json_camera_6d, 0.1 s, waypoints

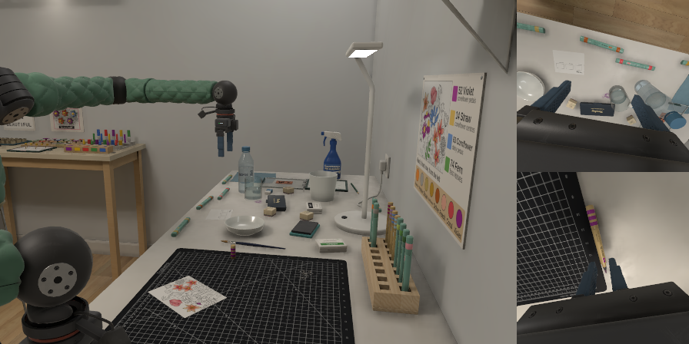R -234 308 501, 0 97 22, -16 22 -96, 23. L -120 -78 1482, -1 97 22, 19 -22 96, 110. Base. Camera 457, 0 -97 -22
{"right": {"position": [-0.234, 0.308, 0.501], "rotation": [0.987, 0.036, -0.154, -0.159, 0.221, -0.962], "gripper": 0.023}, "left": {"position": [-0.120, -0.078, 1.482], "rotation": [-0.983, -0.047, 0.180, 0.186, -0.218, 0.958], "gripper": 0.110}, "base": [0.000, 0.000, 0.000]}

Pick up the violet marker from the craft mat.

{"right": {"position": [-0.233, 0.312, 0.502], "rotation": [0.987, 0.036, -0.154, -0.159, 0.221, -0.962], "gripper": 0.023}, "left": {"position": [-0.120, -0.079, 1.481], "rotation": [-0.983, -0.046, 0.180, 0.186, -0.219, 0.958], "gripper": 0.110}, "base": [0.000, 0.000, 0.000]}
